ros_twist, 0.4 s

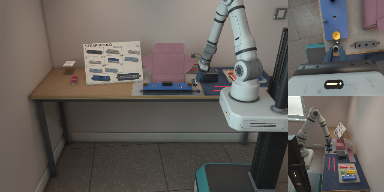R 269 -333 92, 29 0 -96, 1 -100 0, 21. Base. Camera 535 1388 839, 5 -89 -45, -100 -5 -1

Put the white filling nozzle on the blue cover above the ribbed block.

twist: {linear: {x: 0.220, y: -0.003, z: 0.041}, angular: {x: 0.02, y: 0.23, z: -0.21}}
gripper: {position: 0.011}
cmd_vel: {linear: {x: 0.000, y: 0.000}, angular: {z: 0.000}}
